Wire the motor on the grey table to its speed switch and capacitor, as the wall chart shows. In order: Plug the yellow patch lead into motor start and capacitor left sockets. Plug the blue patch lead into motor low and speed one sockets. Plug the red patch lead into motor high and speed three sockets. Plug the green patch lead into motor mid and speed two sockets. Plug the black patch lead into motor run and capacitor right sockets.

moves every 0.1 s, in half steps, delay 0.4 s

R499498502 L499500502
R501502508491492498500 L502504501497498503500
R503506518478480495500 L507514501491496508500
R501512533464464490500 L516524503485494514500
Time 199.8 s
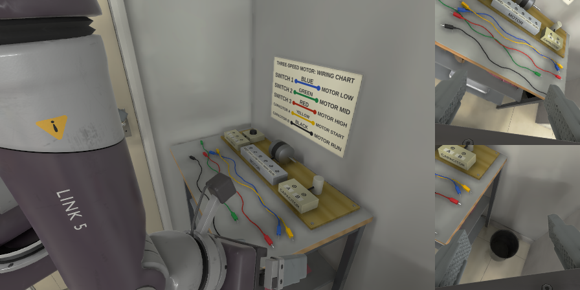C529 R516580310565560547575463444094e470477287 L419569429573565521552466422094e369466397

R496518547451448487500 L520532507480488520500
R490520555444440486500 L522536511479482521500
R486518556443436483500 L521536513480478523500
R482516555445432482500 L520532514482474524500
R478516553446430483500 L518528516485472524500
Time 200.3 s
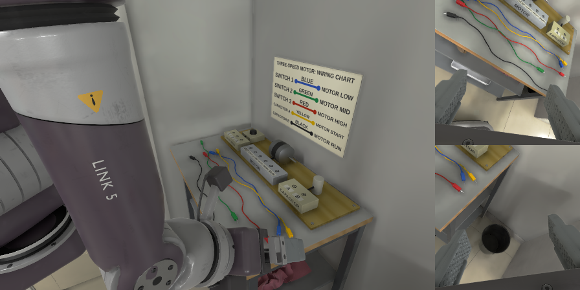C529 R516583315558566547581450470094e471477292 L421574430567572518558465427094e372466398

R480514551449430483500 L515526516487470521500
R481512550451428484500 L515524516489468519500
R481510550452426482500 L513522516490466518500
R483506551453426481500 L511518518494466516500
R485504551457426479500e463510537 L513516519495466515500
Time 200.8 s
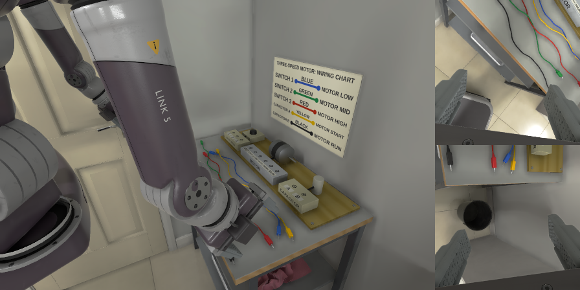C529 R512588331543582539564442551094e470474307 L427583434544588517581470450094e383468403

R488502551459426478500 L514514517497464513500
R490500552459426478500 L516512519498462511500
R488500553459424480500 L514508517499462510500
R480504548457424489500 L514510515499464510500
R470508541453426502500 L514510515499464510500
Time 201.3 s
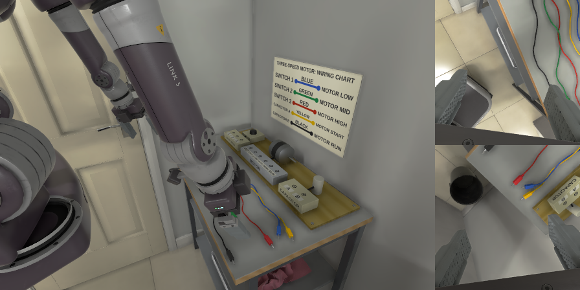C529 R509591345535590527500471596094e462475320 L431589439522595522597482482094e394472406

R467510538451428508500 L515510513501462508500
R472510539452426509500 L516510512499462507500
R473504540457424508500 L514508512499462507500
R474500543459424507500 L513506509502462507500
R474496549460422510500 L512506505502462507500
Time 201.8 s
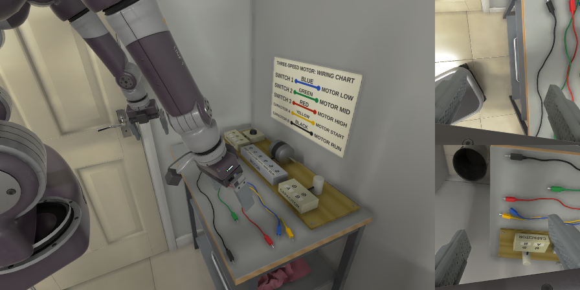C529 R503592358529595511432512573094e459476331 L435593443503597525598492518094e402478407

R474496552461420511500 L512506505500462506500
R477496551464424514500 L515506505502462504500
R480494554469430518500 L516506503502466504500
R482494545476440516500 L514504502502472504500
R485496532483456514500 L510502501502480501500
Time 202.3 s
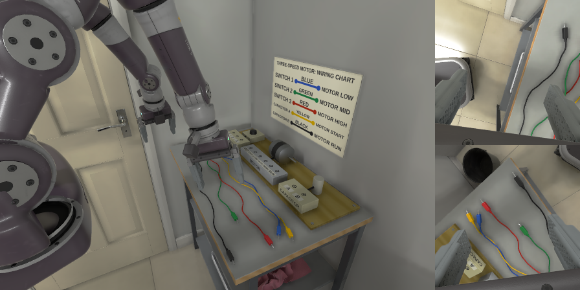C529 R497593371521597488402521500094e463476350 L440595446486596524585499553094e410485408

R490498518491474508500 L504500498503488500500
R495498506
L498498496500500500500
R498498499500500500500
hold
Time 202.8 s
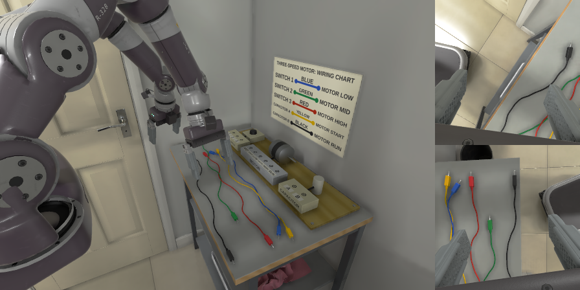C529 R493592383517595475416501445094e460481361 L444597447477595521568500573094e416491410

hold
hold
R498498496
R498496496 L497496497
hold
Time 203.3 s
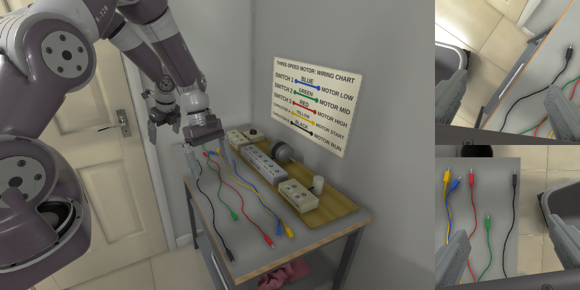C529 R492592383518595474418500443094e460482362 L444597447477595521567500574094e417491410

hold
hold
B502502498
B509507492
B518515485
B526522478
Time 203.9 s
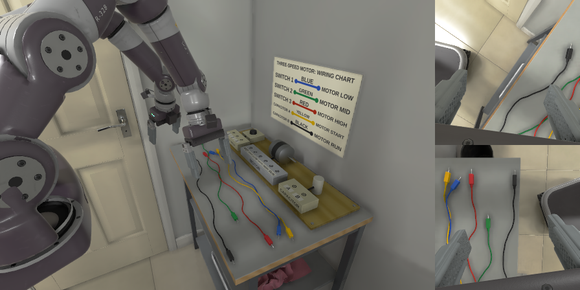C529 R492591383518595475418500443094e460482361 L444597447477595521567500574094e416491410

B534527471
B540532466
B545536462
B549539459
B551540457
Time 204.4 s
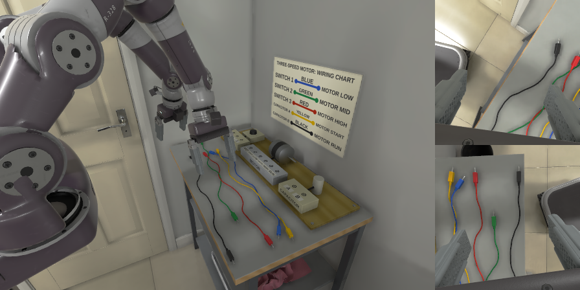C529 R496591388516595474415500448094e462482367 L451596454478595522571500570094e421491418

B550540457
B549538458
B546536461
B541533465
B535529470
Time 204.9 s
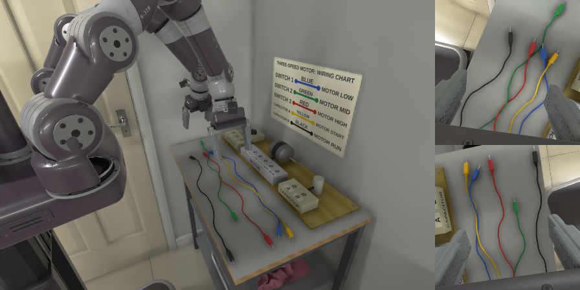C529 R509592404512595471408500462094e471482388 L474597477482595525581500558094e438491444

B528523476
B520516483
R496498492 B511509490
hold
hold
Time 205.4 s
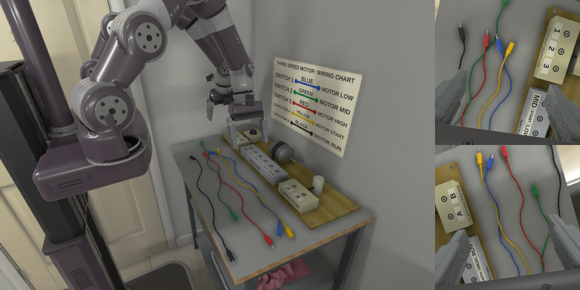C529 R522592417508595470403500474094e482482405 L498597493485595527588500547094e458491466

hold
hold
hold
hold
hold
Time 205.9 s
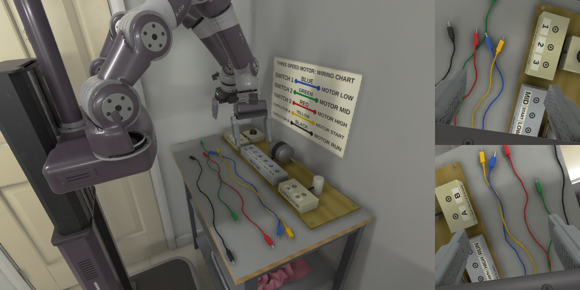C529 R523591417507595470403500477094e485481409 L501596494486595528590500545094e463490470

hold
R505502479496502499466 L490506505506500502466
R518512462492506499500 L483518513511500506500
R529528447485508499500 L481536519515502512500
R535544436482508498500 L479550522519504513500
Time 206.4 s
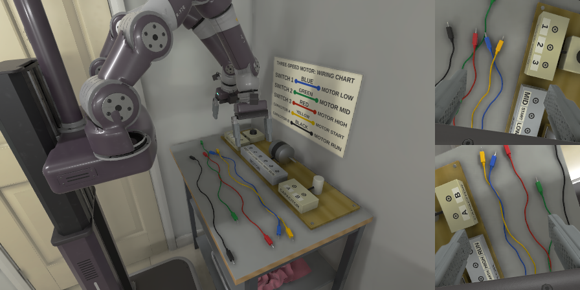C529 R524592418507595470403500477094e486482409 L502597495486595528589500545094e463491470

R537554430482508498500 L477556522521504512500
R535558430479508499500 L476556521521506512500
R532560433480506497500 L476558519521508512500
R533562435482504496500 L477560517522508510500
R532566439482504496500 L481560517521510507500
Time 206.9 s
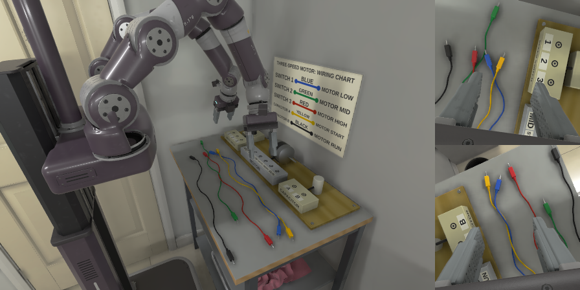C529 R531599405505591459401498483060e493488408 L497606500479589540590503543060e467498470

R531570443482502496500 L482560515521510505500
R527574446483500494500 L485560514520512503500
R524576451484498492500 L485560512518514502500
R517570464487496493500 L488552509515512501500
R512560479489494494500 L492544506513512500500
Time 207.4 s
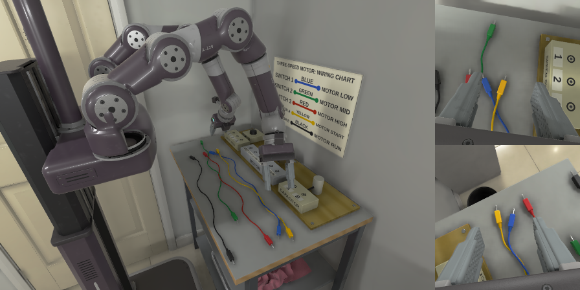C529 R541617387504582443401497489060e506507406 L492623505474577558593504537060e474515468

R506544489493494495500 L495530502509510499500
R501528496495494496500 L496518501505506498500
R498512499 L496508501
hold
R497498501500500500500
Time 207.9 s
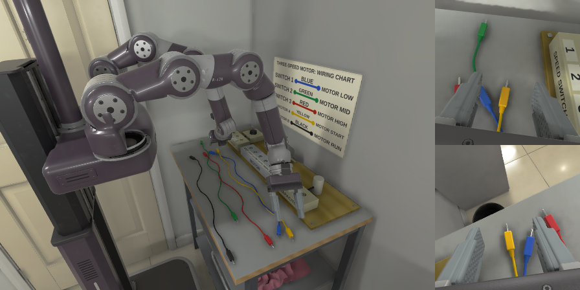C529 R546636377508574434401499487060e513529404 L490637507480567572596501526060e476533464

hold
hold
hold
hold
R497498501
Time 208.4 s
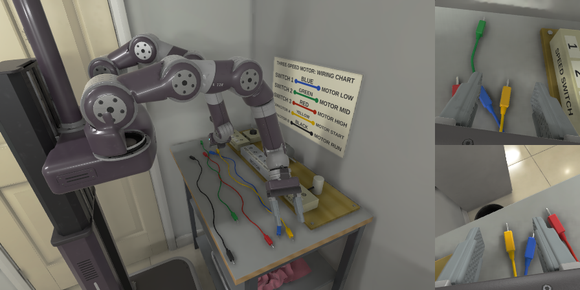C529 R547639377510573432401500485060e513534405 L489639508482566573597500525060e476536463

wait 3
R499504502500500500460 L501504503500500500460
R503514503 L502512505500502500460
R503524503500498500500 L502520505500504500460
R501530503 L501526503500504500500
R499530502500498500500 L499526502500504500465
R498528499 L498524499
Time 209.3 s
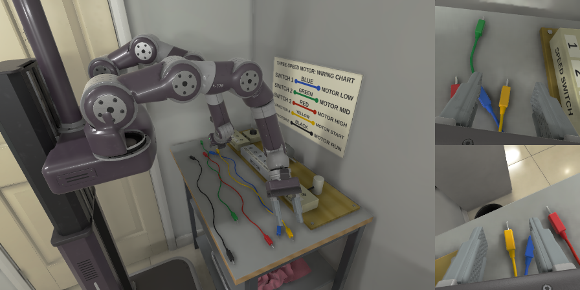C529 R547640377510573432401500485037e513535405 L490640508481566573597500525060e476536464

R498522499 L498520499
R498514499 L498514499
R497506501
R497504501 L500506500
L500508500
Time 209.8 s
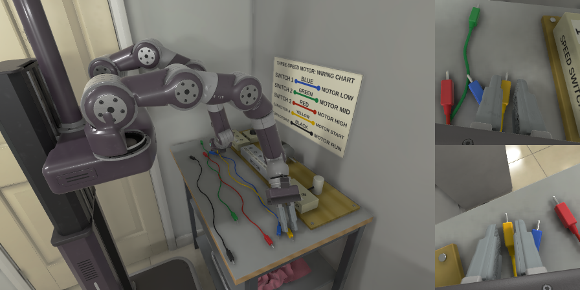C529 R548648377510573432401499484020e512543405 L490647508483566574598500522017e476543464

L499510502
L499506502501500498500
L500508500
hold
hold
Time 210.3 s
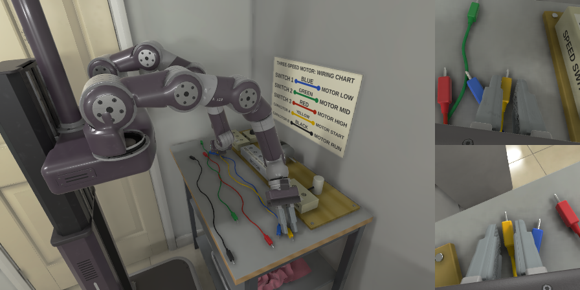C529 R548649377511573432401499484020e512546405 L491649508483566574598500522017e476546464

R497502501503500499480 L499506502498500499483
L499502502
hold
hold
hold
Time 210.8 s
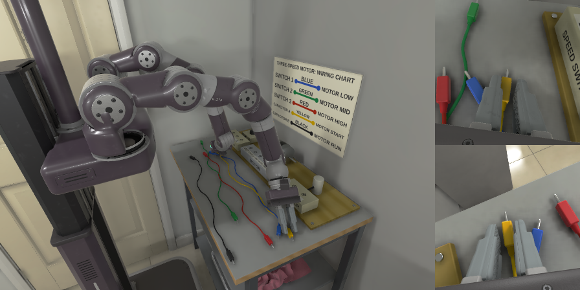C529 R548649377511573432401500484020e512546405 L491649508483565574598500522017e476547464

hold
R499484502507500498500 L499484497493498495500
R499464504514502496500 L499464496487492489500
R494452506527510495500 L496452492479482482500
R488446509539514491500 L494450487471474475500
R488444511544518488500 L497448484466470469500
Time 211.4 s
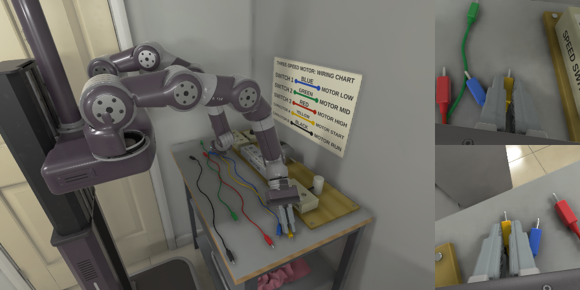C529 R547649378511573433401500484011e512545405 L491649509483565574598500522011e476547464

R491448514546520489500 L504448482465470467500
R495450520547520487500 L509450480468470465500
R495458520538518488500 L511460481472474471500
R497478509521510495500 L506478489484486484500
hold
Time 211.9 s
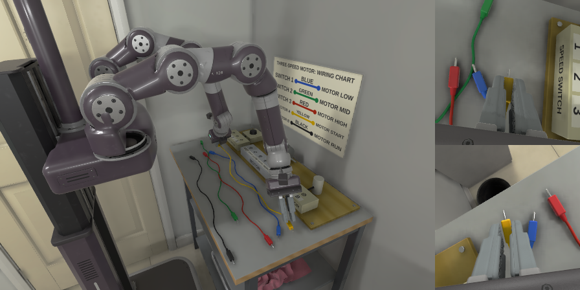C529 R546637380512588455401511494005e513522398 L491638506487582555591488540011e474525470

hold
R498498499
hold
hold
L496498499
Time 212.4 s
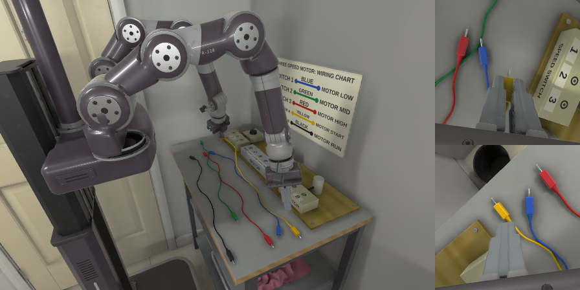C529 R546629383515596478402518510000e511509390 L493630502496593537579480558011e469512474

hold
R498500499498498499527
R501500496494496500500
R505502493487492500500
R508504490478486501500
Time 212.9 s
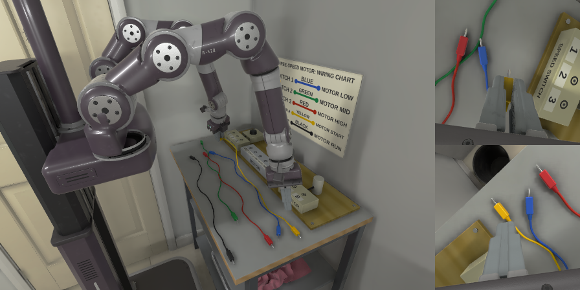C529 R546629383515596478402518510000e511509390 L493630502496593537579480558011e469512474

R510508489474482501500
R513510488471480503500
R510512489470480502500
R510514491470480502500
R506516494470480502500
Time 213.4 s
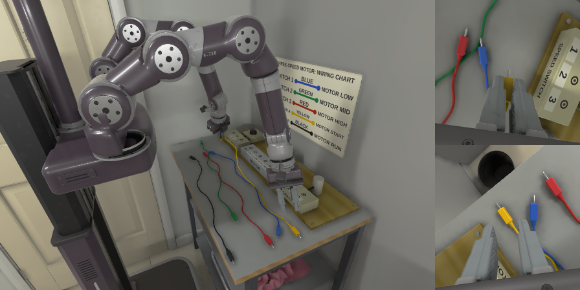C529 R547630382516594470402518502027e512512393 L493630502496593537579480558011e469512474

R504518495470480500500
R503518497472480501500
R502520501471480503500
R502522501472482501500
R499526502477484500500
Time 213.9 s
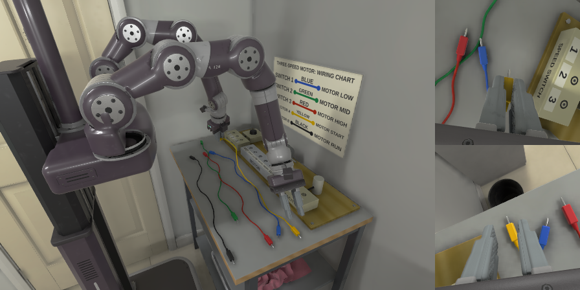C529 R551634379521583449403512479027e512522400 L493630502496593537579480558011e469512474

R498532499483488500500
R500536500
R498534499498498499500
R498526499
R498516499
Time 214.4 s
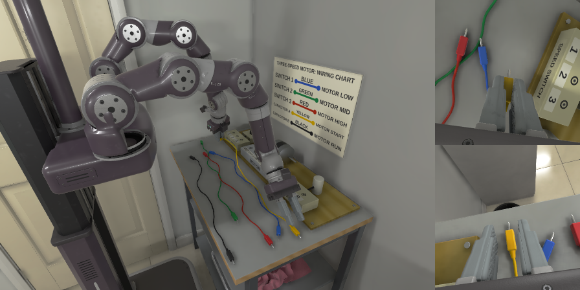C529 R552641379531568433408502460027e511537407 L493630502496593537579480558011e469512474

R497506501
hold
hold
R498504499502500501473
R498502499
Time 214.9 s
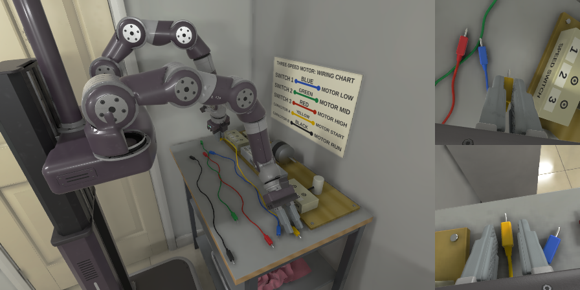C529 R552649379532565432410500457027e510547408 L493630502496593537579480558011e469512474

hold
hold
hold
hold
R497484501507502498500 L499484497499498497500
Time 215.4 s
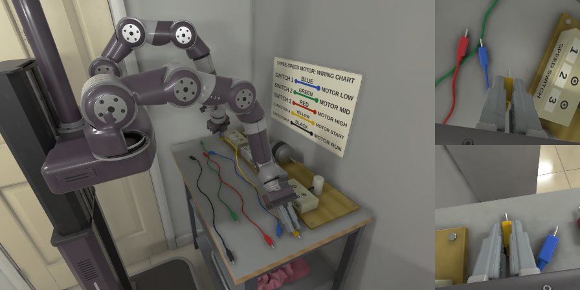C529 R552649379532565431410500457012e510547408 L493630502496593537579480558011e469512474

R495466502517506500500 L500470494496496492500
R490454503530514500500 L500460489490490486500
R488452504540522499500 L500456487484484479500
R488450509546526497500 L503456486481480476500
R490450511548526496500 L506456483479480476500
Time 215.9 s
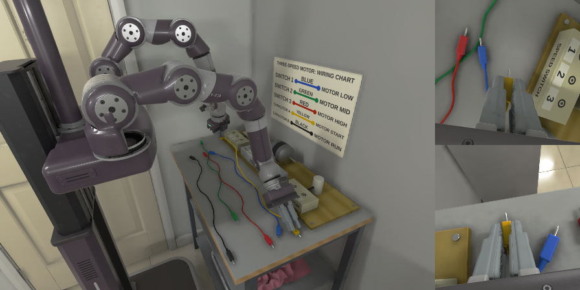C529 R552647379532568434409502458011e510545408 L493628502498593536578479559011e468511474

R490452516549528494500 L514456479480482474500
R490454518549528494500 L523458478480484474500
R492452523547526493500 L530464475480486472500
R494454530548526491500 L540472472478486471500
R496456535549526492500 L550490471478486473500
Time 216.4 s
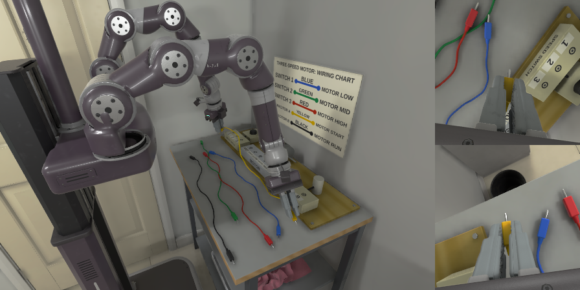C529 R550634382523588460403517482011e512521399 L495616498513597522562475574011e460498476

R500458542551526493500 L559510472475488474500
R507464551551524495500 L562524473474488476500
R513472560553520495500 L559534476474486476500
R518490568553518495500 L556540479473484476500
R524506570554518498500 L553544483474486478500
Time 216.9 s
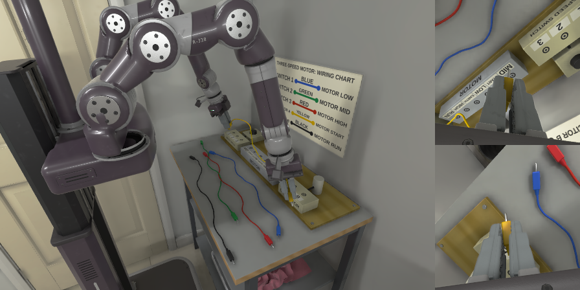C529 R549622390525597496405525517011e508503388 L507610490535593507544477587011e456493477

R529522568554518498500 L552546484474486478500
R531532562553518500500 L549546488476486479500
R529536550540514499500 L539540492483490483500
R523532536526506499500 L527530495491496488500
R514520522514502496500 L515520499
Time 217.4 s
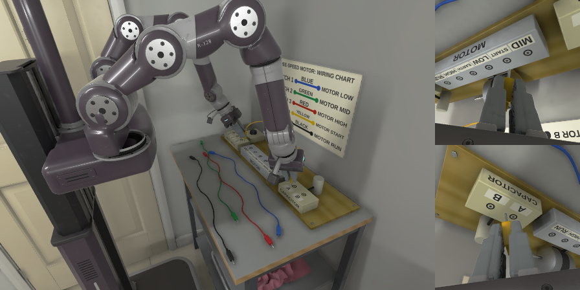C529 R554620408531588536411513545011e510502383 L523620485554584491528492596011e465506481

R507510511 L506510500
L500502500501500498500
L498500499
hold
hold
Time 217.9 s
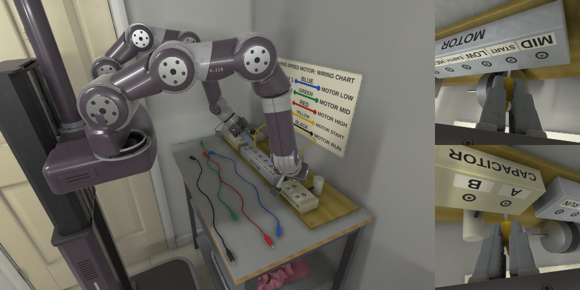C529 R561628418535575556415500553011e516519382 L532629483564576486521501598011e470521483

R497506503 L500504500
R495512507 L500510500
R496512505 L500512500
R497512501 L500512500
R498512499 L498512499
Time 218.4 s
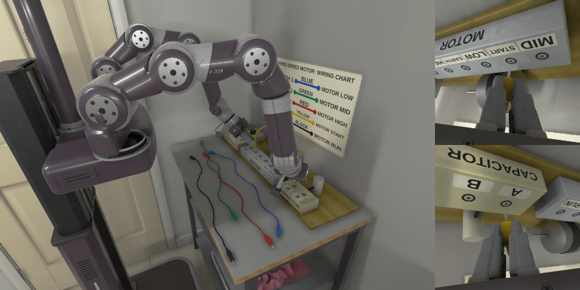C529 R561629418535575556416500554011e516520383 L533630483564575486521500598011e470522483

R498512499 L496512499
R498510499 L498510499
R498510499 L497510501
R497508501 L498508499
hold
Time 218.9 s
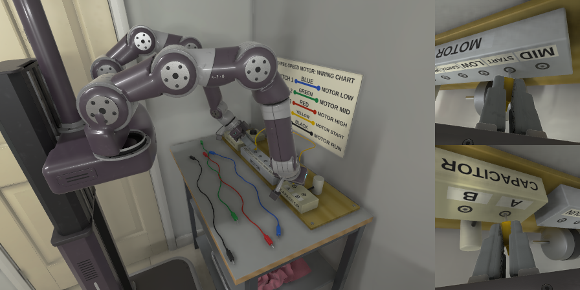C529 R561633419535575556416500554011e517523383 L533634483564575486521500598011e471525483

hold
hold
R497512501 L498512499499500502500
R497520501497500503500 L498520499501500504500
R497524501 L498526499
